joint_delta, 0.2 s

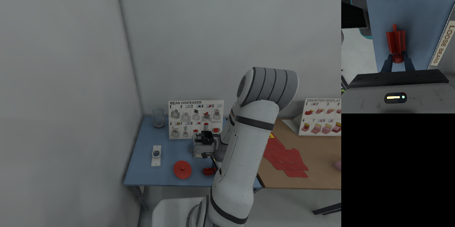R joints 26 26 143 -13 18 -108, 315 -141 20, -13 -1 -99, 99 8 -14, 30. Torso joints 465. Base. Camera 9 146 728, 78 -4 -63, -5 -100 0

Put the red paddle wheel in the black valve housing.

R501464502526530487470 B500500500
